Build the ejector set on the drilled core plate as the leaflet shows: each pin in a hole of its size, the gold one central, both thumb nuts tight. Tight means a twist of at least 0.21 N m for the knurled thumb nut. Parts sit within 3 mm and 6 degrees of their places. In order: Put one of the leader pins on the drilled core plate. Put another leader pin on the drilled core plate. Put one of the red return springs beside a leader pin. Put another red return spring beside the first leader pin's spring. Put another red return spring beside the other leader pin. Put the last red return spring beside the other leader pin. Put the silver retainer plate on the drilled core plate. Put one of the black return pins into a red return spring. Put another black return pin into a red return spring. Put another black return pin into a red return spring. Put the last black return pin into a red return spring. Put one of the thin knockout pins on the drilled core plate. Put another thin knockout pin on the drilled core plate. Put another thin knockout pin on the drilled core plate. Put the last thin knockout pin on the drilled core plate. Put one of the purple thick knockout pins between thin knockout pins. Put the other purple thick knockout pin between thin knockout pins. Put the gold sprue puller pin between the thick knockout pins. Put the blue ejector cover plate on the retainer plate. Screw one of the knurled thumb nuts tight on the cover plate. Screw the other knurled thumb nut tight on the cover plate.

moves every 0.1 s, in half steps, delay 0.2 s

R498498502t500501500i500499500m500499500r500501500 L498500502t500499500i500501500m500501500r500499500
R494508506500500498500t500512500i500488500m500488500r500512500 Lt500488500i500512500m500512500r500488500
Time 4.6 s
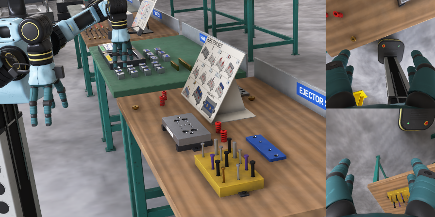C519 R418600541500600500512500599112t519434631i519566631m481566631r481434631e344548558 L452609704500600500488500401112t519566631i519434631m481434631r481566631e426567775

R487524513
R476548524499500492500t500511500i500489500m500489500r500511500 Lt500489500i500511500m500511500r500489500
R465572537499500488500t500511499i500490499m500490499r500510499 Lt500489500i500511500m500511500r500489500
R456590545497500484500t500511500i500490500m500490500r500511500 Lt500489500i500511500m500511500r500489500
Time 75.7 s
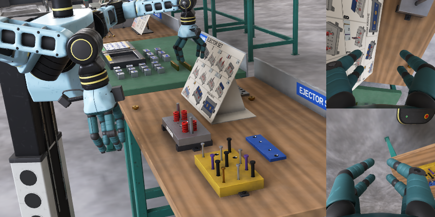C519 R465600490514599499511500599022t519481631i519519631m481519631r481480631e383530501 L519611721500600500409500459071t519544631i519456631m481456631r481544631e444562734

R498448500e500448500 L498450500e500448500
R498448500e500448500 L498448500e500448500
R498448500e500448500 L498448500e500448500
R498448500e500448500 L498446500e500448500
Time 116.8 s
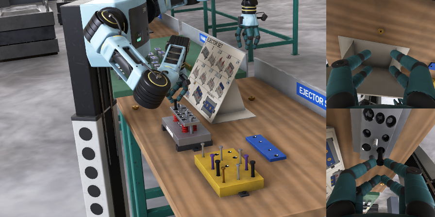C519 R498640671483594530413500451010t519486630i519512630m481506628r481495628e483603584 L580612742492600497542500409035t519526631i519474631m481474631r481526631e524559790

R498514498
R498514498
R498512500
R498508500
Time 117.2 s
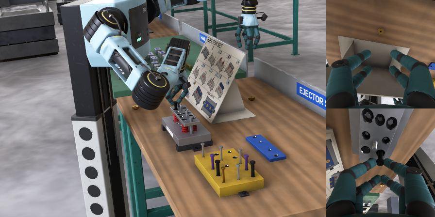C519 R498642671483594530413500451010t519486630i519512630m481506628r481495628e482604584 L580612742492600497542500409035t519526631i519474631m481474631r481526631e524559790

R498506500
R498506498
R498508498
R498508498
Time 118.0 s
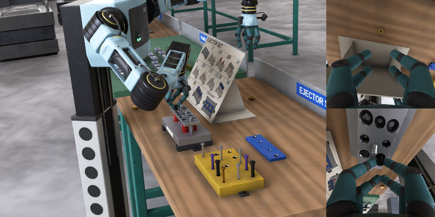C519 R498645671483594530413500451010t519486630i519512630m481506628r481495628e481605584 L580612742492600497542500409035t519526631i519474631m481474631r481526631e524559790

Rt500508497i500484492
hold
R498500498t500504498i500492496m500496498r500504498
Rt500501500i500501500m500499500r500499500
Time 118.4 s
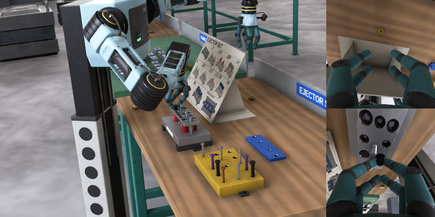C519 R498645671483594530413500451010t519486630i519512630m481506628r481495628e481605584 L580612741492600497542500409035t519526631i519474631m481474631r481526631e524559790

Rt500498500i500503500m500502500r500498500
R498500500t500497500i500503500m500503500r500497500
Ri500502500m500503500
Rt500499500i500502500m500505501r500495501
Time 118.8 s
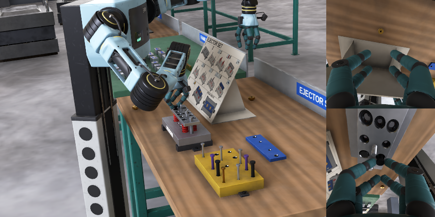C519 R498645671483594530413500451016t519483630i519515630m481509628r481492628e481605584 L580612742492600496542500409035t519526631i519474631m481474631r481526631e524559790

Ri500502501m500506502r500493502
Rm500507502r500493502
R498488496t500498501i500503501m500507502r500493502
R500466494500504500500r500495501
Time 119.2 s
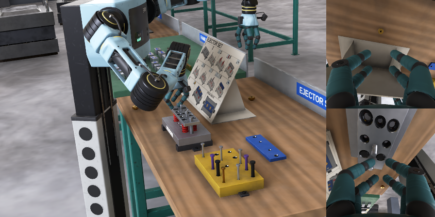C519 R498645672483594530413500451018t519483631i519517631m481514630r481486630e481605584 L580612742492600497542500409035t519526631i519474631m481474631r481526631e524559790

R510446475500510500500r500496501
R526438446500520500500t500499500
R543446410500532500500m500501500
R561462377500542500500
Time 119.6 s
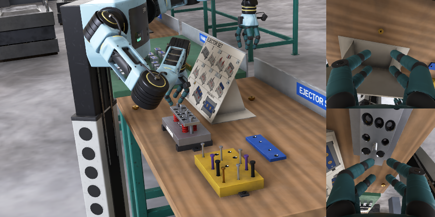C519 R500638668485594531410500455022t519481631i519519631m481518631r481481631e481602581 L580612742492600496542500409035t519526631i519474631m481474631r481526631e524559790

R571478356500552500500
R576492348500558500500
R578502343500562500500
R578506343498566500500
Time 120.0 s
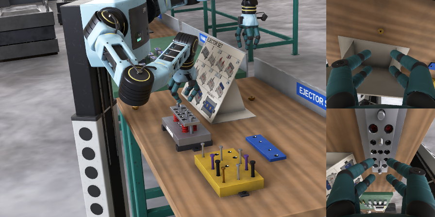C519 R513633644495594534401500485023t519480631i519519631m481519631r481481631e469593568 L580612741492600496542500409035t519526631i519474631m481474631r481526631e524559790

R578506341498568500500
R580506339498570500500
R580506339498572498500
R580508339498572498500
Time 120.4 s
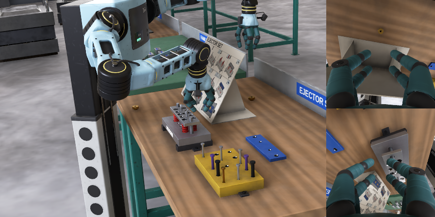C519 R526634619507594534403499523023t519480631i519519631m481519631r481481631e457586561 L580612741492600496542500409035t519526631i519474631m481474631r481526631e523559790

R578508339498572498500
R578508337498570500500
R578508337498566500500
R578510339498564500500
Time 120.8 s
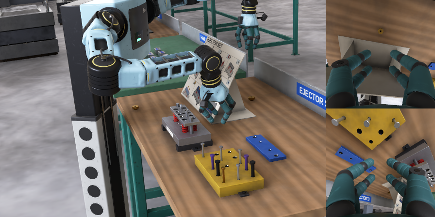C519 R540636592519594528419499559023t519480631i519519631m481519631r481481631e454582560 L580611741492600497542500409035t519526631i519474631m481474631r481526631e523559790

R576516344498558498500
R573524350498552498500
R558536375496542498500
R539544413496530498500
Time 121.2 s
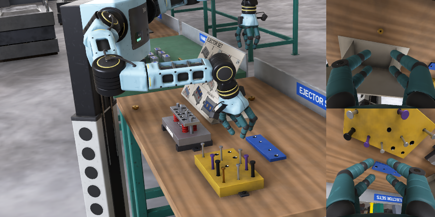C519 R551638569527594522439499579023t519480631i519519631m481519631r481481631e460584561 L580611741492600497542500409035t519526631i519474631m481474631r481526631e523559790

R522542450496520498500
R508528477
hold
hold
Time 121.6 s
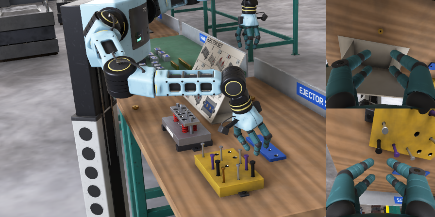C519 R556644557530594518450499587023t519480631i519519631m481519631r481481631e465586564 L580611741492600497542500409035t519526631i519474631m481474631r481526631e523559790

hold
hold
R498508502
R498516502
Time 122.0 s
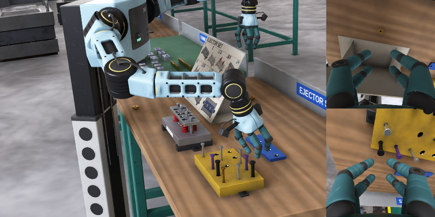C519 R557645557530594517451500587023t519480631i519519631m481519631r481481631e465587564 L580611741492600497542500409035t519526631i519474631m481474631r481526631e523559790

R498528502
R498534502
R498534500
R498528500
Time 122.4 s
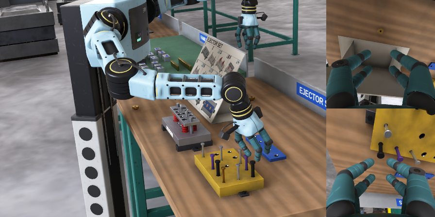C519 R557648557530594517451500587023t519480631i519519631m481519631r481481631e465588564 L580611741492600497542500409035t519526631i519474631m481474631r481526631e523559790

hold
hold
hold
R498500502t500505500i500495500m500496500r500505500
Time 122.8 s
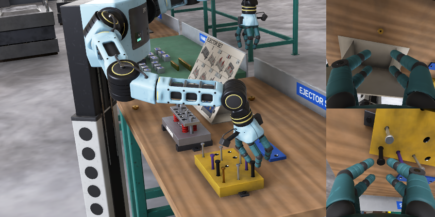C519 R557652557530594517451500587023t519480631i519519631m481519631r481481631e466589565 L580611741492600497542500409035t519526631i519474631m481474631r481526631e523559790

hold
Rt500505500i500495500m500496500r500505500
Rt500502499i500496499r500504499
Rt500506498i500491497m500492498r500509497
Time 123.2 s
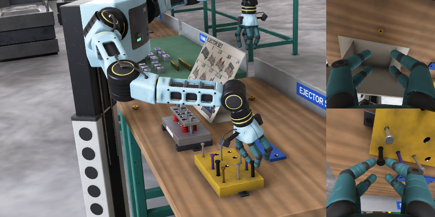C519 R557652557530594517451500587014t519485631i519515631m481516631r481485631e466589565 L580611741492600497542500409035t519526631i519474631m481474631r481526631e523559790

Rt500509496i500485494m500487495r500514494
Rt500511496i500484493m500486494r500514494
Rt500511496i500484493m500489495
hold
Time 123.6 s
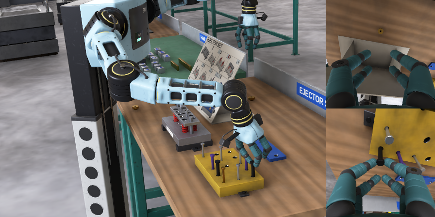C519 R557652557530594517451500587010t519487630i519513631m481507628r481495628e466589565 L580611741492600497542500409035t519526631i519474631m481474631r481526631e523559790

hold
R498480500m500492497
R498460500
R496438502500498500500
R494424506500494500500
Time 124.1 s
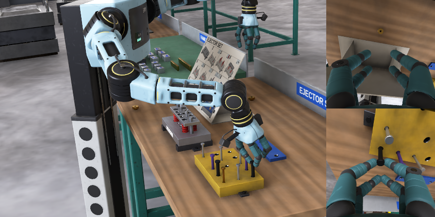C519 R557651557530594517451500587010t519487630i519513631m481507628r481495628e466588565 L580611741492600497542500409035t519526631i519474631m481474631r481526631e523559790

R488410523500486500500
R477402546500478500500
R464408579500468500500
R450420606502462502500
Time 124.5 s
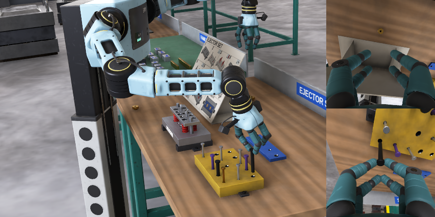C519 R556639559530594518447501585010t519487630i519513631m481507628r481495628e463584562 L580611741492600497542500409035t519526631i519474631m481474631r481526631e523559790

R440440629502456502500
R433458642502452502500
R429474650502448502500
R428484652502444502500
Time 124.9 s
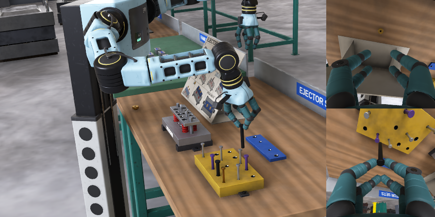C519 R548626576525594523431501572010t519487630i519513631m481507628r481495628e457580560 L580611741492600497542500409035t519526631i519474631m481474631r481526631e523559790

R426488654502444502500
R424488654502444502500
R426488654502444502500
R426490652502446502500e535520511
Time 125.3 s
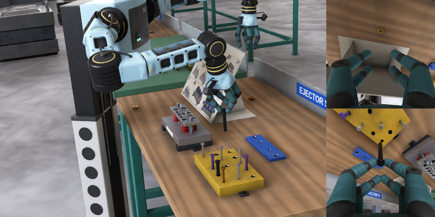C519 R537623601517594529413501549010t519487630i519513631m481507628r481495628e456581560 L580611741492600497542500409035t519526631i519474631m481474631r481526631e524559790

R426492652502448502500e550524518
R427496648502452502500
R431508640502458502500
R439518623502466500500
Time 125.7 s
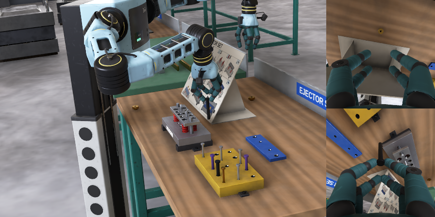C519 R525622625508594532402500522010t519487630i519513631m481507628r481495628e462584562 L580612741492600497542500409035t519526631i519474631m481474631r481526631e524559790

R455532590502476500500
R472536552502484500500
R484530523
hold
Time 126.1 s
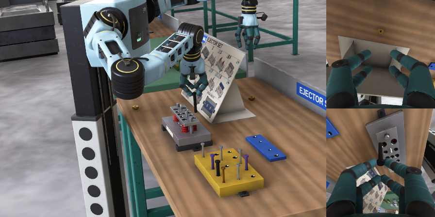C519 R516626645501594533400500503010t519487630i519513631m481507628r481495628e470590567 L580612742492600497542500409035t519526631i519474631m481474631r481526631e524559790

hold
hold
hold
hold
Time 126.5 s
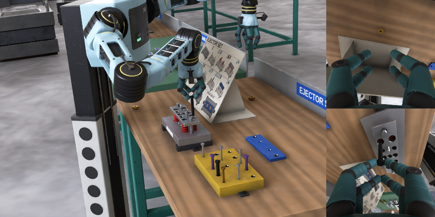C519 R515629646500594534400500501010t519487630i519513631m481507628r481495628e469591567 L580612741492600497542500409035t519526631i519474631m481474631r481526631e524559790

hold
hold
R498500498
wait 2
R498500498
R498502498
R498506498
R496508498
R496510498
R496512498
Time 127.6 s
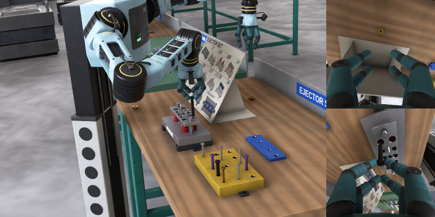C519 R515629646500594534400500501010t519487630i519513631m481507628r481495628e469591567 L580612741492600497542500409035t519526631i519474631m481474631r481526631e524559790

R498512498
hold
R498506500t500509496i500483492
R498506500
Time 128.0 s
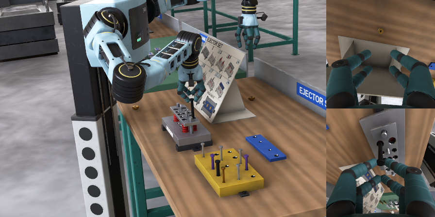C519 R515631645500594534400500501010t519487630i519513631m481507628r481495628e468592567 L580612741492600497542500409035t519526631i519474631m481474631r481526631e524559790

R498508500
R498510500
R498512500
R498512500
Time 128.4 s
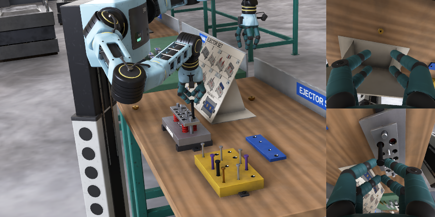C519 R515633645500594534400500501010t519487630i519513631m481507628r481495628e468592567 L580612741492600497542500409035t519526631i519474631m481474631r481526631e524559790

R498514498
R498514498
R498514498
R498514500
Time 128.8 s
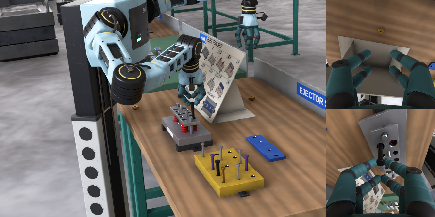C519 R515635645500594534400500501010t519487630i519513631m481507628r481495628e468593568 L580612741492600497542500409035t519526631i519474631m481474631r481526631e524559790

R498514500
R498514500
R498512500
R496512500
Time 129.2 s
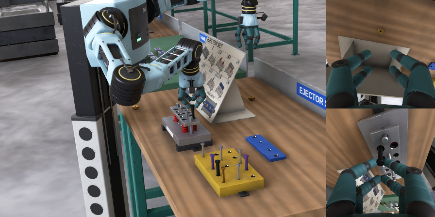C519 R515637646500594534400500501010t519487630i519513631m481507628r481495628e467594568 L580612741492600497542500409035t519526631i519474631m481474631r481526631e524559790

R496512500
R498514498
R498514498
R498514498
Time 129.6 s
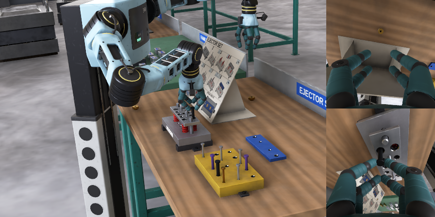C519 R515639646500594534400500501010t519487630i519513631m481507628r481495628e467594568 L580612741492600497542500409035t519526631i519474631m481474631r481526631e524559790

R498514500
R498514500
R498512500
R498510500
